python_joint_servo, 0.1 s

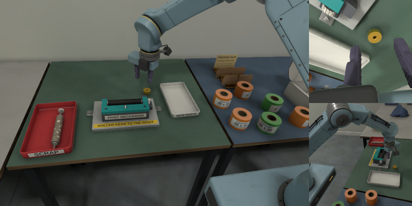R joints -16 48 27 86 -43 61 -103, 552 316 97, 0 -1 -100, 67 75 0, 43. Torso joints 504. Camera -63 432 510, 75 -18 -64, -18 -98 7
arm.servo_j([-0.288, 0.844, 0.476, 1.496, -0.744, 1.071, -1.791])
arm.gripper.move(0.043)
torso.move(0.504)

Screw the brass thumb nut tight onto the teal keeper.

arm.servo_j([-0.239, 0.907, 0.495, 1.455, -0.789, 1.067, -1.975])
